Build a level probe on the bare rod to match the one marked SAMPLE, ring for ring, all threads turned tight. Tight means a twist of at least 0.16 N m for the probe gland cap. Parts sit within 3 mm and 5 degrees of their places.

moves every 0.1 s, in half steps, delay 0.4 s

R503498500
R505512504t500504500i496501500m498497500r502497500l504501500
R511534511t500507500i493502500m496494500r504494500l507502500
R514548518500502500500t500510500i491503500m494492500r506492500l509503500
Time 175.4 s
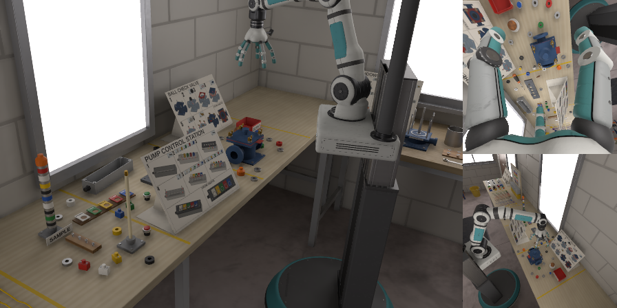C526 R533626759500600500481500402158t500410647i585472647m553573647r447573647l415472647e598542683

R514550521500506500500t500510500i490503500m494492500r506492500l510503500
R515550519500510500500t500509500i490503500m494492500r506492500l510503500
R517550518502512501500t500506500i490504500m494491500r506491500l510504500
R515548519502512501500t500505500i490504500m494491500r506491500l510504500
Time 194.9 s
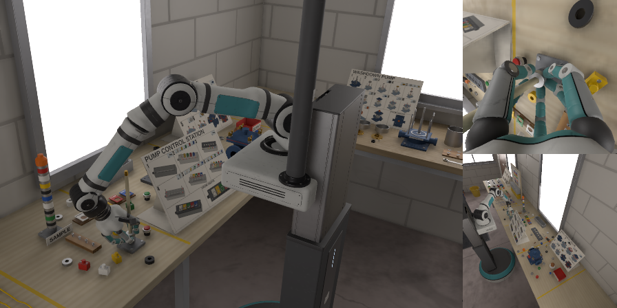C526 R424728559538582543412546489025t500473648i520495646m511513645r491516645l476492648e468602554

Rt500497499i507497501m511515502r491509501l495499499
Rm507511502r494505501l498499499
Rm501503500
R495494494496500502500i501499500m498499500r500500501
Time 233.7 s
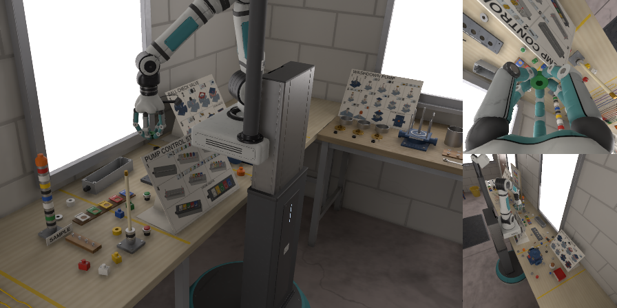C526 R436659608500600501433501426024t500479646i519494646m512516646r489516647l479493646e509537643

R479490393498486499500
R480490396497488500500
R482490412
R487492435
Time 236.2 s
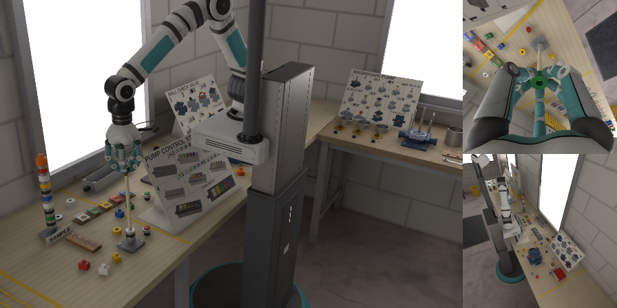C526 R426665560500600500447500415024t500479646i519494646m512516646r489516647l479493646e489547619

R500498503
Rt500514492i478505487m484484487r515481485l521509487
hold
hold
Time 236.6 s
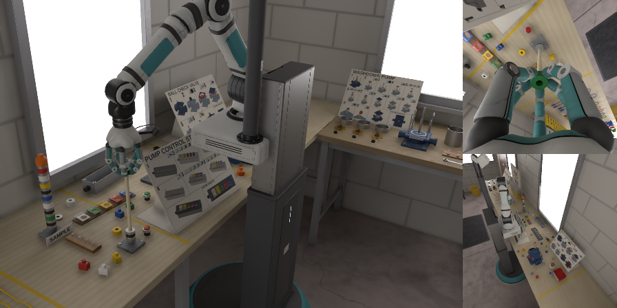C526 R426667560500600500447500415024t500479646i519494646m512516646r489516647l479493646e489548619

R500518503495498496500t500512494i481504490m486487490r513484488l518507490
R499538504487498490500t500510495i484503491m487489491r511486490l515506491
R498548506481496482500t500509496i486502493m488491493r510488492l514505493
R497544508474496478500t500507497i487502494m489492494l512505494
R495544509471496475500i488502494m490492494r509489493l511504495
R495544509471494475500t500506497i488502494m489493494r508490493l510504495
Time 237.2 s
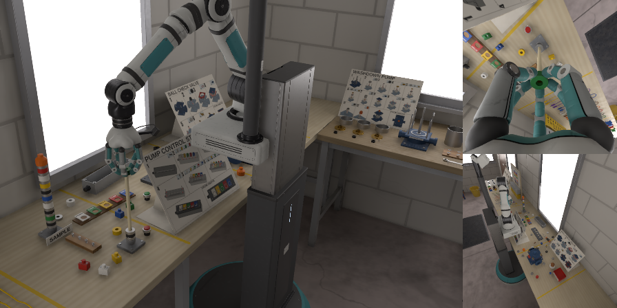C526 R426670560502600497447499415024t500479646i519494646m512516647r488516647l479494646e486549618

R495548509471494475500r507490494l509503496
R495548509472494474500r506490494l508502497
R495548509474494475500t500505498m488492493r505490495l507501498
R497552508477494477500r504490495
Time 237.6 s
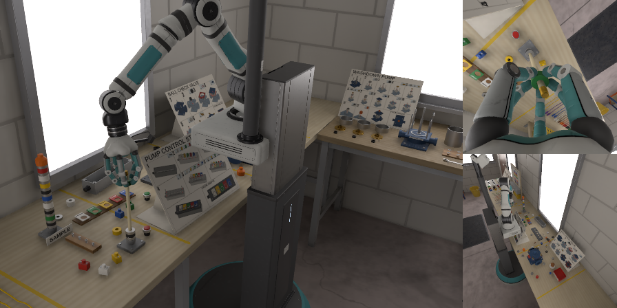C526 R425679561519596479449491414025t500479646i520493647m514517648r490517646l480494645e476554619

R498566506485492486500i485503493m494488494r502491496l504500499
R501584506494490495500m496486493
R502596504498488499500t501504498m497487494r500492497
R502602504498486499500t501504498i484504492m498486494l504501499
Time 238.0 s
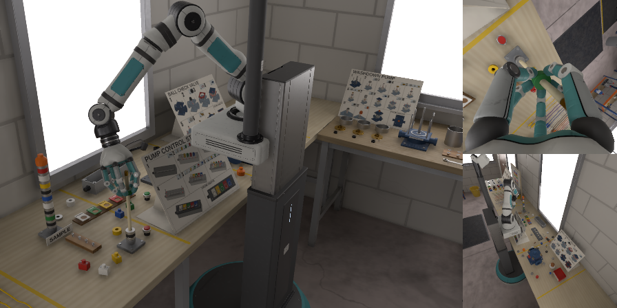C526 R425689561537586463451484414025t500480645i524493649m509520648r492517646l482495644e464564619

R501588506498488499500
R501564506500492500500t501503499i488503494m497490496r500494498l503501499
R501536506t500501500i496501499m499496499r500498500l501500500
R501516506t500499500i501500500m499500500r500501500l500500499
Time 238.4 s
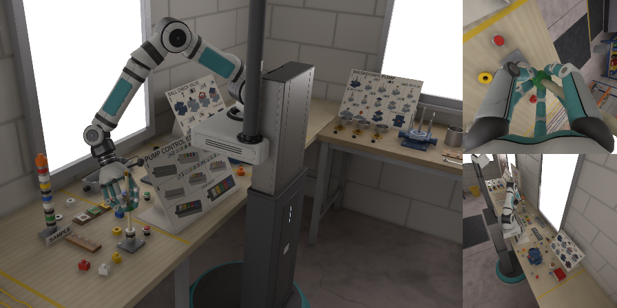C526 R425707561543582463457483411024t500479645i524493649m510520647r491516645l481494645e454579614

Rm500500499l499499500
R501500506t500499500m500500499r499500499l498499500
Rt500498500i500499499r499500500l497498501
R500498503t500496500i502499499m501501499r498501500l495498501
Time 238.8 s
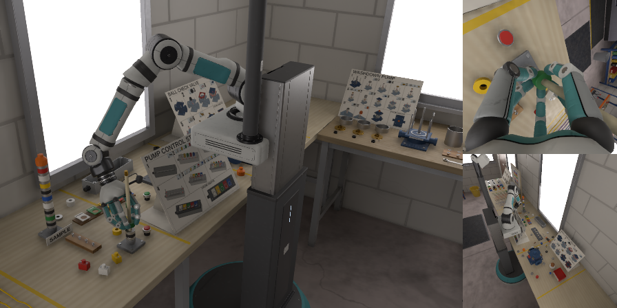C526 R424719561545582465461483409026t500479645i525493649m511521648r491517646l481495645e450586612

Rt500493500i506497498m505504498r493506500l489496501
Rt500493501i506497497m507504498r491508500l486495502
Ri503498498m507503498r493506501l491496502
R502498501i500500499m503500500l497498501
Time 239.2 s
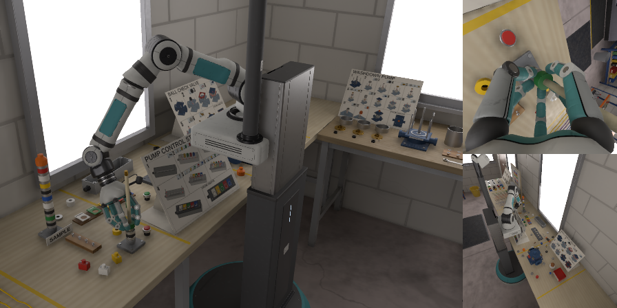C526 R424719562545582465461483409030t500477645i527492649m512523648r490519646l482495644e450586612

R500496503i498500500
R490490510505500506500t500499500
R477482520510500513500i498500500m499499500
R461472533515498519500
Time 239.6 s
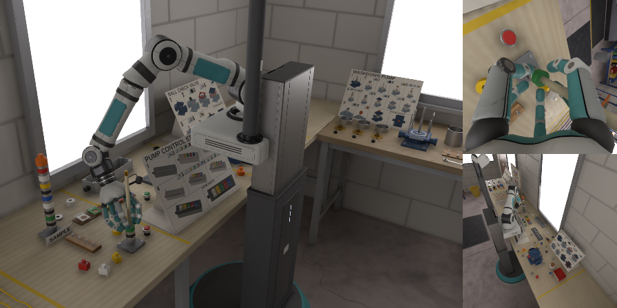C526 R424719562545582465461483409046t500470646i532490647m519527646r482525646l470490646e450586612

R450466545520498526500m500499500
R446462550522500530500
R448464554522500530500t500501500i499501500m499499500r501498500l501501500
R460472565524500531500i498501499m499498499r502498499l502501499
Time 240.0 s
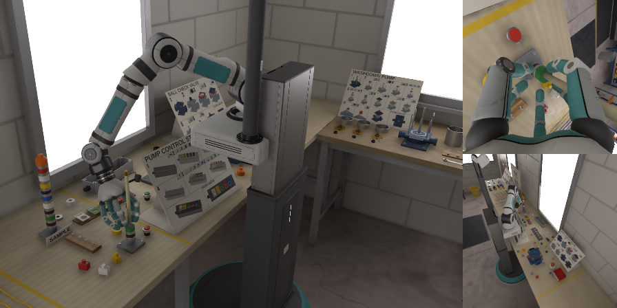C526 R420717565540586469462485409046t500469646i530490647m518526647r482525647l470490646e452582614

R477482576524500531500t500504499i493502498m496494498r504494498l507502498
R489488583524500528500t500502500i498501500m499498500r501499500l502501500
R498492587520502526500i498501499m498498499r502497499l502501499
R509496596513508515500t500499501i502500501m501501501r499501501l498500501
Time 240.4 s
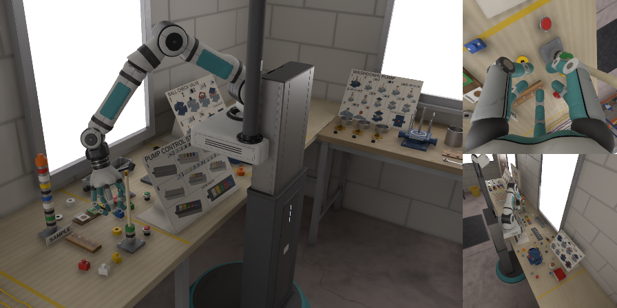C526 R408710577520597484465492407045t500470646i529490646m518525647r482525647l471490646e457572618

R518496605506516505500m501501501
R522498608502520501500l499499501
R528500608500522500500
R535500605501522498500
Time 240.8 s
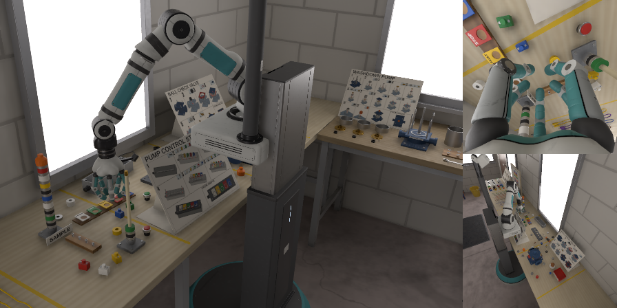C526 R405708595501600499465499406038t500472646i525492645m516522645r484522646l474492645e462564623

R540500602501522498500
R546502601502522501500
R547504600502522501500
R548504598500522500500
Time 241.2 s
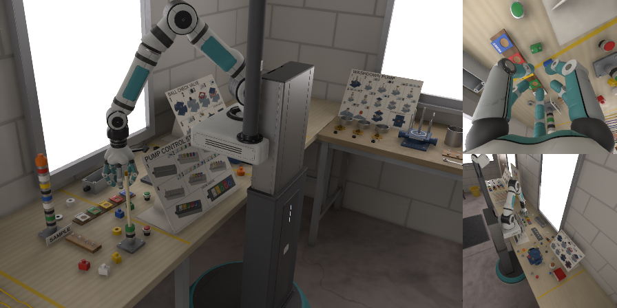C526 R409708619500600500451500413041t500471647i527492646m517523647r484523647l473491646e463559635

R551504598500522500500
R551504598503522500500
R552504596503524500500
R552504596501524498500
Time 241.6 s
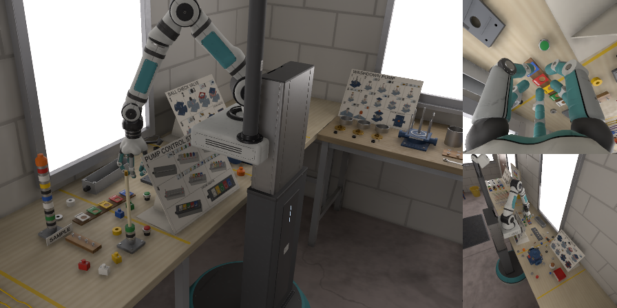C526 R419709640500600500437499422041t500471647i527492646m517523647r484523647l473491646e466555646

R552504599500522500500
R551504598502522501500
R551502598503522500500
R549502596501522498500
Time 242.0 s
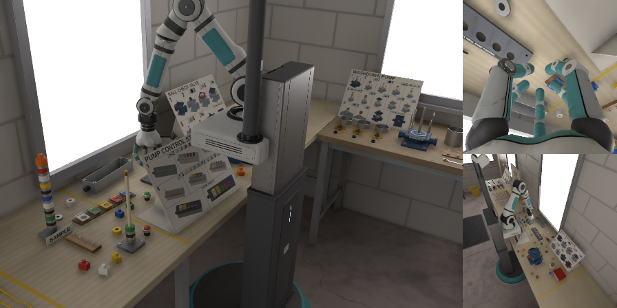C526 R430710662500600500424500435041t500471647i527492646m517523647r484523647l473491646e469554658

R551502598501522498500
R550502599501522498500
R550502599502522501500
R548502601502522501500
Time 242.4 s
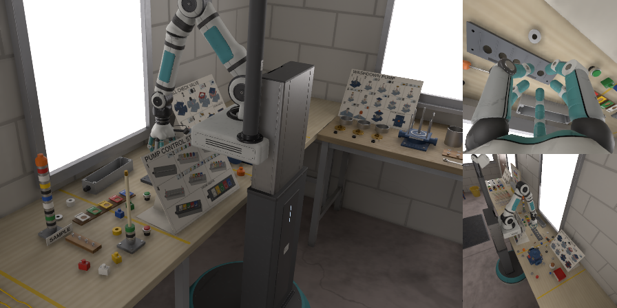C526 R440711683500600500415500448041t500471647i527492646m517523647r484523647l473491646e474553671

R546500601501522498500
R547500600501522498500
R547500600503524500500
R546500601503524500500
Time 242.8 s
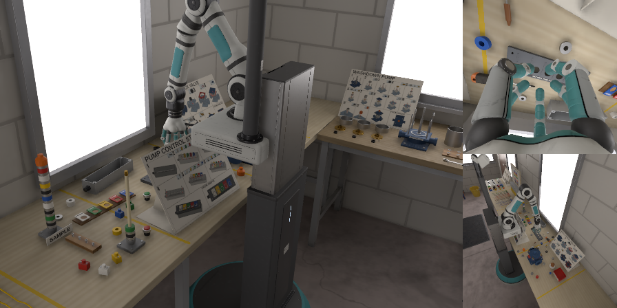C526 R451712704499600499407499463041t500471647i527492646m517523647r484523647l473491646e480554684

R544500600501522498500
R545500598500522500500
R545502598500522500500
R547502600501522498500
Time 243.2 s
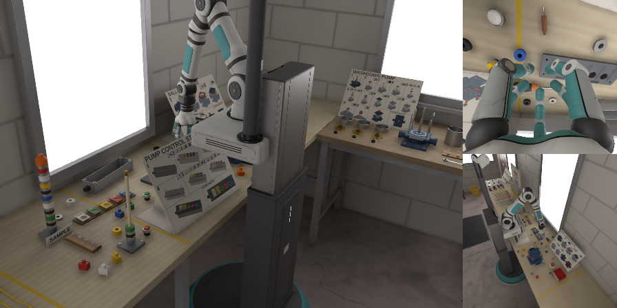C526 R461713726500600500402500480041t500471647i527492646m517523647r484523647l473491646e487557695

R545502598501522498500
R545500598503522500500
R545500598503522500500
R546500597500522500500
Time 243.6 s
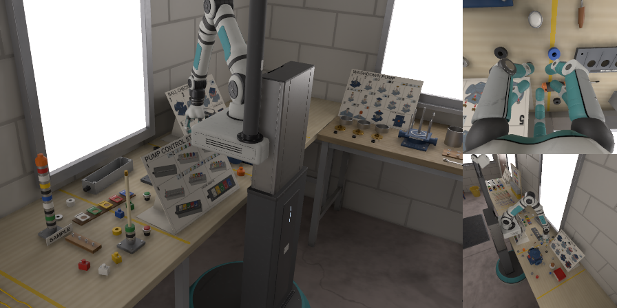C526 R470713748500600499400500497041t500471647i527492646m517523647r484523647l473491646e494562706

R545502596500522500500
R545502596503522500500
R543500594503520500500
R537500579501512498500
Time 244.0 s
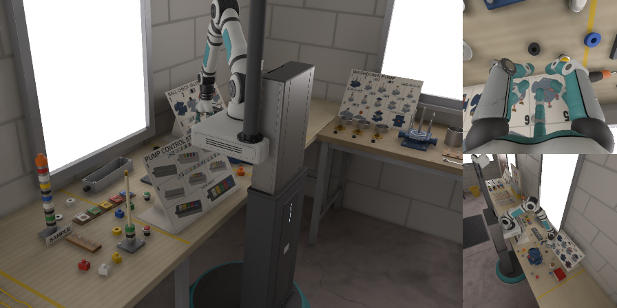C526 R480714770500600500401500513041t500471647i527492646m517523647r484523647l473491646e500569715

R527500559
R514498531
R507498508502500501500
hold
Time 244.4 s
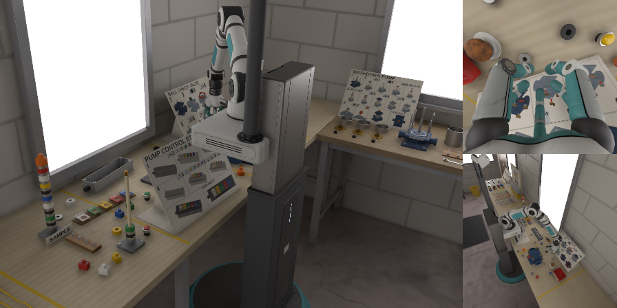C526 R490714791500600500404500528041t500471647i527492646m517523647r484523647l473491646e506579723

hold
hold
hold
R498498496
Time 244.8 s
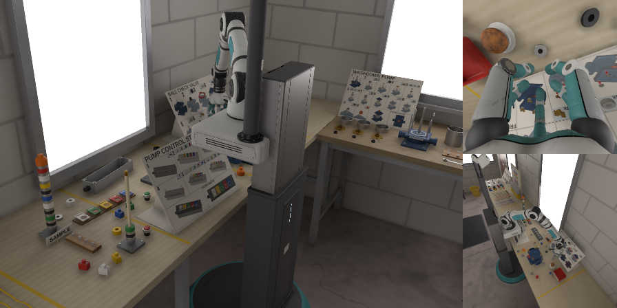C526 R493715797500600500404500529041t500471647i527492646m517523647r484523647l473491646e507581725

R499496494
R499496494
hold
hold
hold
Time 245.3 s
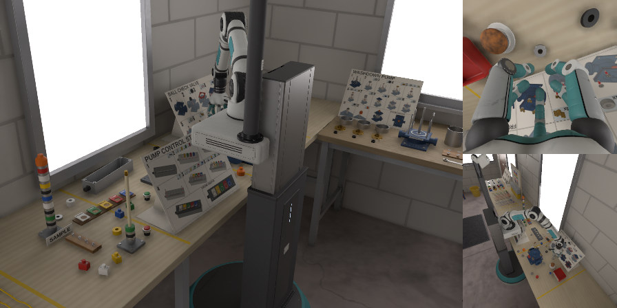C526 R492715797500600500404500529041t500471647i527492646m517523647r484523647l473491646e507581725

R506516492
R512536484
R519552479
R519560479
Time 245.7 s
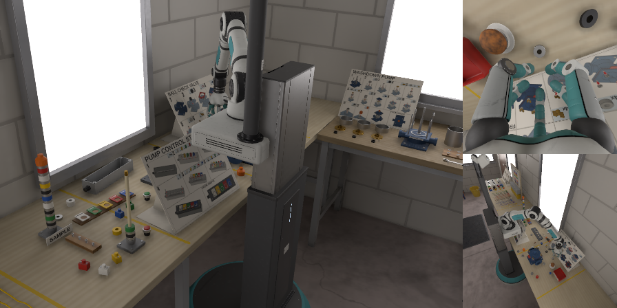C526 R492715797500600500404500529041t500471647i527492646m517523647r484523647l473491646e507581725

R513564483
R507560488
R504546495
R502534497t500502500i499500500m499499500r501499500l501501500
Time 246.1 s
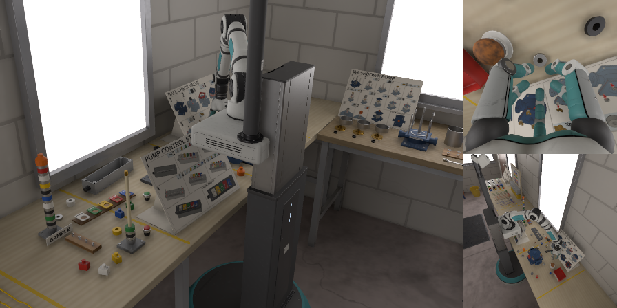C526 R496725793500600500404500529041t500471647i527492646m517523647r484523647l473491646e507586727

R501520498t500505500i496501500m497496500r503496500l504502500
R501508496t500505500
R500502497t500505500i496501500m497496500r503496500l504501500
Rt500505500i496501500m497496500r503496500l504501500
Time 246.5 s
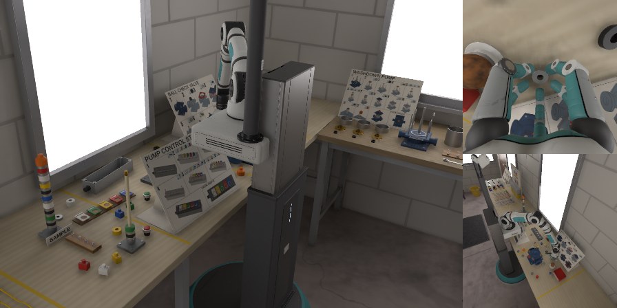C526 R496736792500600500404500529040t500471647i527492646m517523647r484522647l473491646e507593731

Rt500505500i496501500m497496500r503496500l504501500
Rt500505500i496501500m497496500r503496500l504501500
R501500496t500501500i499500500m499499500r501499500l501500500
R502480494t500507496i491503495m494492495r506492495l509503495
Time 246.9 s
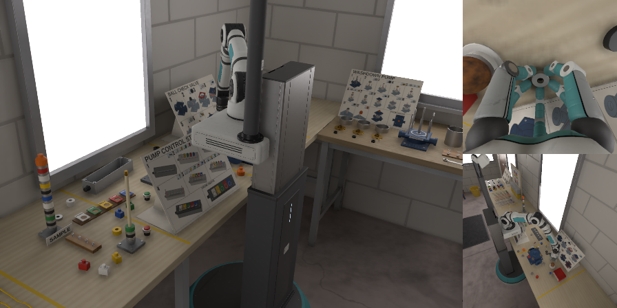C526 R496737792500600500404500529029t500477647i523493646m514518647r487518647l477493646e507594731

R499456489t500513492i483506490m489485489r511485489l517505490
R488430470501496498500t500517490i478507486m486481485r514481485l522507486
R476420446501490498500i479506487m486482486l521506487
R467422429500486500500i479506488m487483487r513483487l520506488
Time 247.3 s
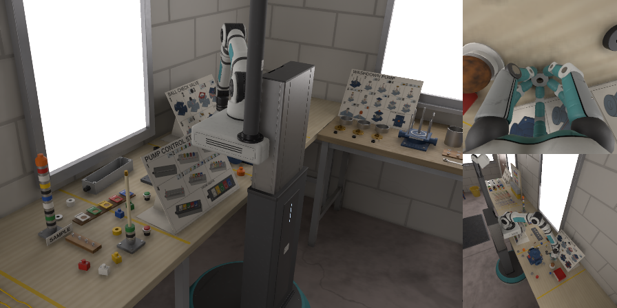C526 R496736792500600500404500529026t500479647i521493647m513517647r488517647l479493647e507592730

R466428420499484502500m487483488
R465432417499484502500
R464434416498482499500
R462438415498482499500
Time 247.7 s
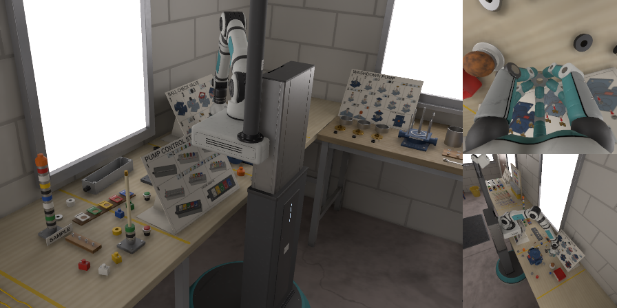C526 R492721782500600501403500523023t500480646i520494646m512516646r488515646l480494645e505576722

R462442412500482500500
R461444409499482502500
R463446408497482500500
R463450408498484499500i479505489m486484488r514484488l520505489
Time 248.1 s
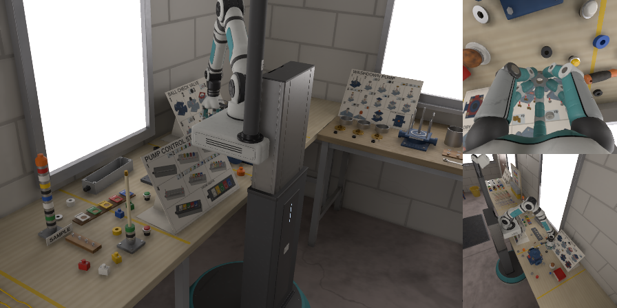C526 R484707764500600501401500510023t500480646i520494646m512516646r488515646l480494645e502561707

R461454407500484500500
R460458405499482502500
R461460404497482500500
R461464404497482500500
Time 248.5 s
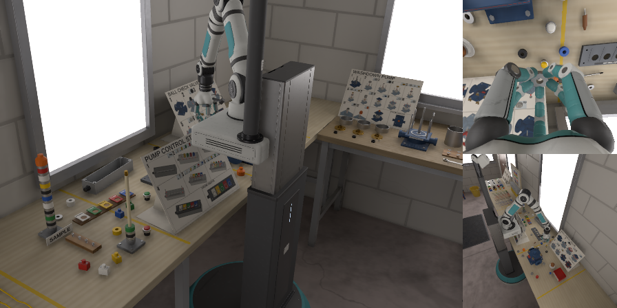C526 R475695744501600501400501497023t500480646i520494646m512516646r488515646l480494645e501549691

R462468402499482502500
R460472401499482502500
R460474401497482500500
R460474401497484500500
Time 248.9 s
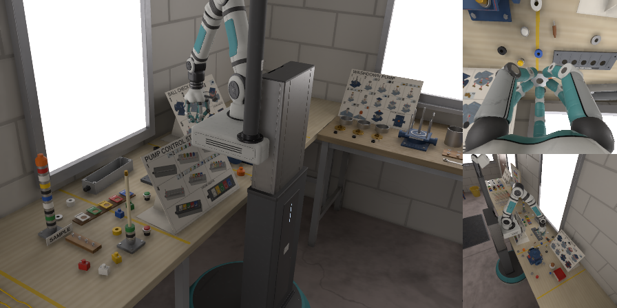C526 R466687723501600501401501484024t500480646i520494646m512516646r488515646l480494646e502542675

R460476401499484502500
R462476399499482502500
R462476399497482500500i479504488l520504489
R463476398497482500500
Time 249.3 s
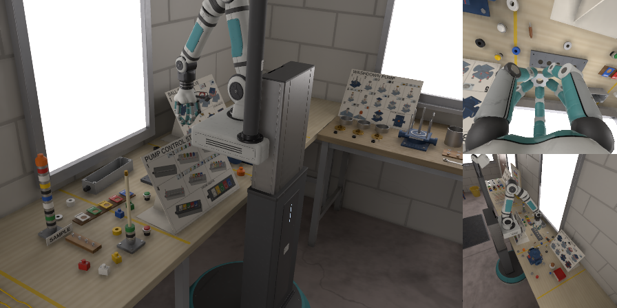C526 R457681702500600501404501471024t500480646i520494646m512516646r488515646l480494646e506538662

R464474399497482500500
R464474399497482500500
R467474399497482500500
R470474398499484502500
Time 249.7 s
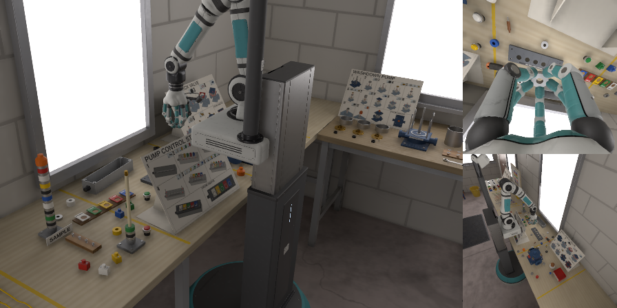C526 R449676679500600501409501458023t500480646i520494646m512516646r488515646l480494646e511537653

R471472397499484502500
R475472395497482500500
R478472394497482500500
R481474394497482500500
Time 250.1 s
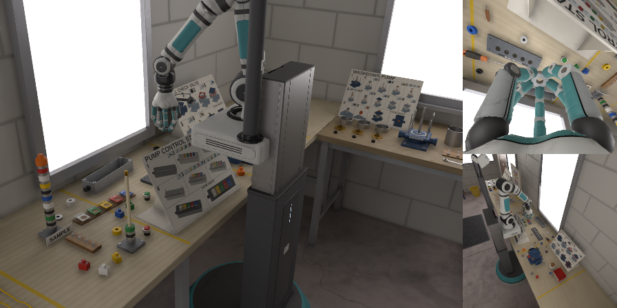C526 R442671657500600501415501447023t500480646i520494646m512516646r488515646l480494646e514536650

R481476394497482500500
R481480394497482500500
R482482392498484499500
R481482391498484499500
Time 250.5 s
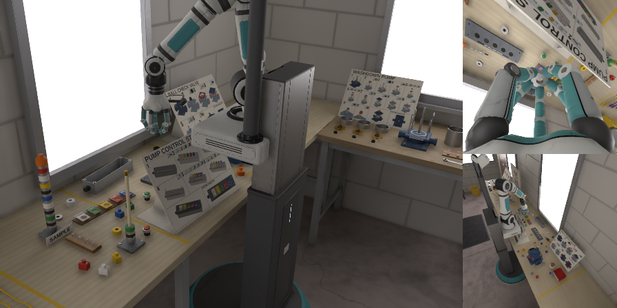C526 R438665634500600501423501436023t500480646i520494646m512516646r488515646l480494646e514536647

R481484391497482500500i478504487r515485488l520503489
R482484390497482500500
R483484391498482499500
R483486391497482500500
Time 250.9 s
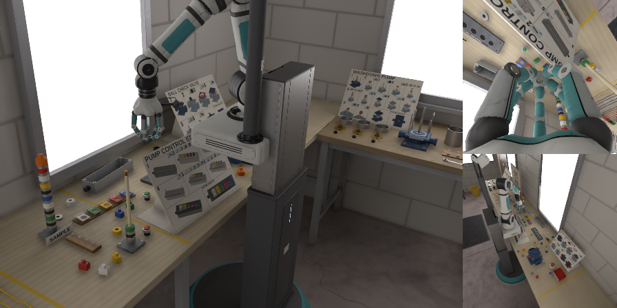C526 R434661611500600502432501427023t500480646i520494646m512516646r488515646l480494646e508537643

R484488394497484500500
R484488394497484500500
R484488397498484499500
R487490412
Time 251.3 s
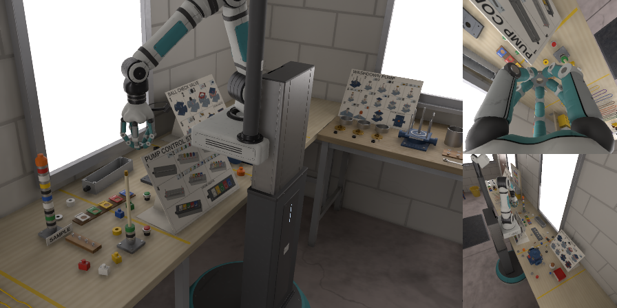C526 R430658587500600501443501418024t500480646i520493646m512516646r489516646l480494646e500540634

R491492433499498502500
R497494465
hold
hold
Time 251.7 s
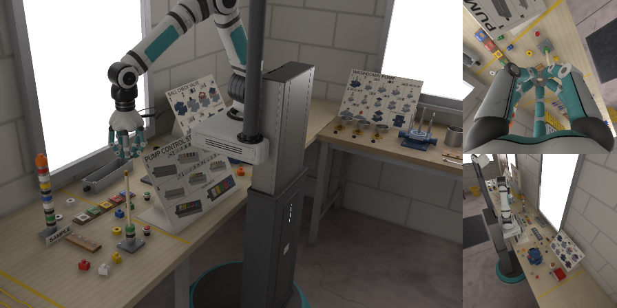C526 R426656564501600501451501413024t500480646i520493646m512516646r489516646l480494646e493544624

hold
hold
hold
R502498504
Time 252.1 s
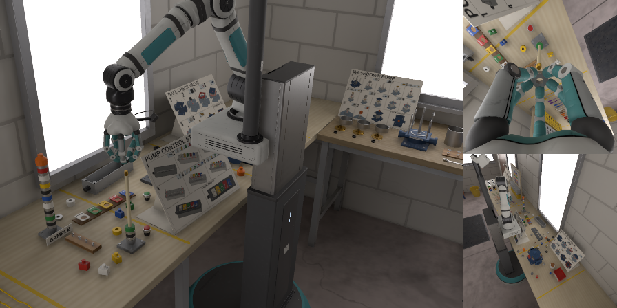C526 R426656560500600501451501413024t500480646i520493646m512516646r489516646l480494646e492546621

R504500505
hold
hold
hold
R502512504
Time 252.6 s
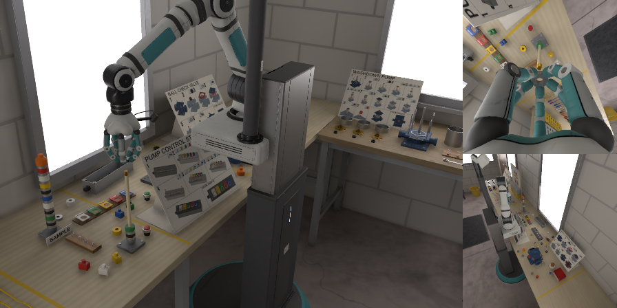C526 R426656560500600500451500413024t500480646i520493646m512516646r489516646l480494646e492545622

R502526504
R500532503i478503487m486485489l520502489
R502530501
R502524501
R503518502
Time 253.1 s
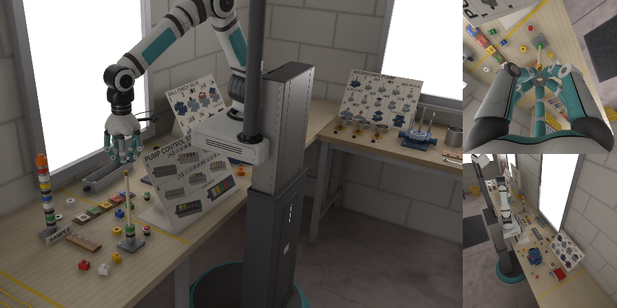C526 R426658560500600500451500413024t500480646i520493646m512516646r489516646l480494646e491546621

R503512502
R502510501
R502506501
hold
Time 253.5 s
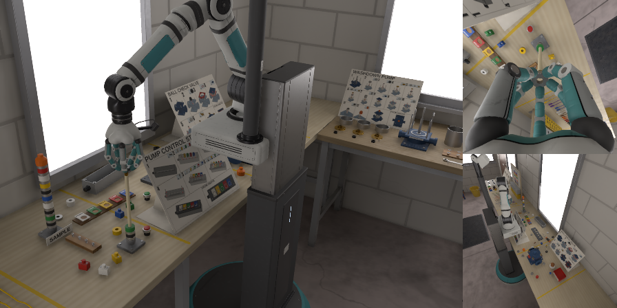C526 R426665560500600501451500413024t500480646i520493646m512516646r489516646l480493646e489547619

hold
R500516503491498493500t500515492i479503488m487486490r513486490l518502491
R499536504484498485500t500513493i482502490m489489492r512489492l516500493
R497544508480498480500t500512494i484501492m491491494r510491493l513500494
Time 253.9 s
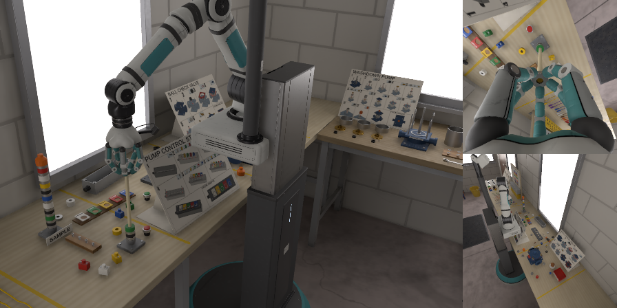C526 R426667560500600500451500413024t500480646i520493646m512516646r489516646l480493646e489548618

R497542508477496477500t500510495i486500493m492492495r510492494l512500495
R495544509476494476500i487500493m492493495r509493494l511500495
R495548509474494475500t500509496i487501494r507493496l510499496
R494548508474494475500t500508496i488501494m490493495r505492496l508501497
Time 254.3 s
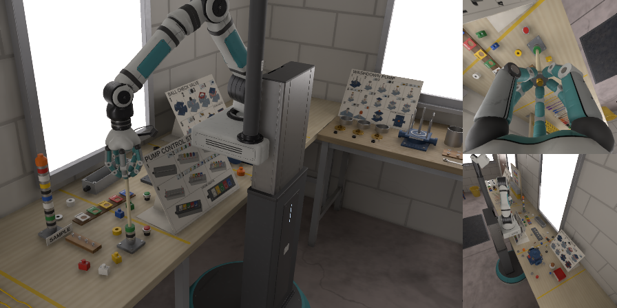C526 R426672560507599493452497412024t500479646i520493646m512516646r488516646l480493646e484550618

R494548508476494476500t500507497m490493495l504504498
R494550508476494476500r504491496l502505499
R492552507477494477500t500506497l501506499
R495560504487492485500i492504496m490492493
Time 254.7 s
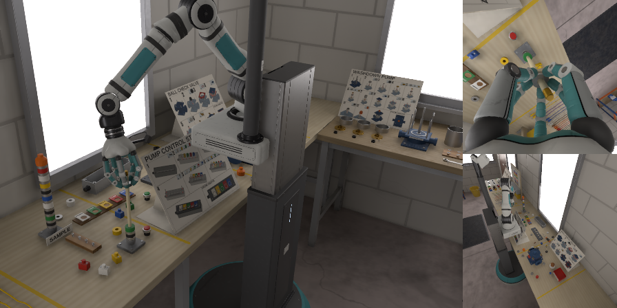C526 R425681561526593476455490411025t500480646i521493646m515517647r491518646l483490645e473557619

R499568502495490494500m494494496r504490495
R499580502500490500500
R500588500500488503500r503490495l501505499
R500576500499490502500
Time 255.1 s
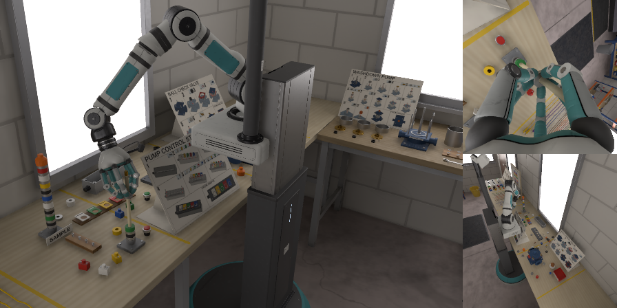C526 R424692562543583463456483412023t500481645i518492645m512516646r491518646l483492645e460568617

R500556500499492502500t500504499i495502498m496495497r502492497
R499528502t500501499i499501499m499498499r501498499l501501500
R500510503t500500499i501500500m500501500r500501500l500499500
R500502503t500499500m500501500
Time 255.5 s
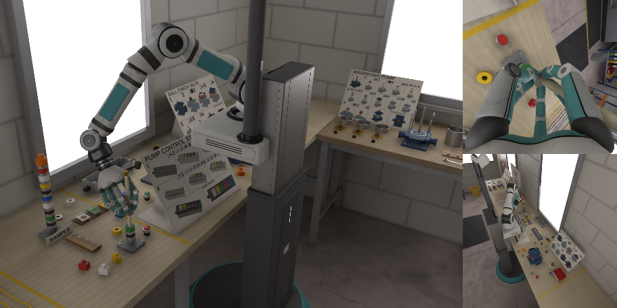C526 R424710561547582466464483408022t500481645i518493645m511516646r490517646l483492645e453581613

R500500503t500499500i501500500m500501500r500501500l498499500
Rt500499500i501499500m500501500r499501500
Rt500497500i503499500m502503500r498503500l494498501
Rt500493500i507498500m505506500r495506500l492498501
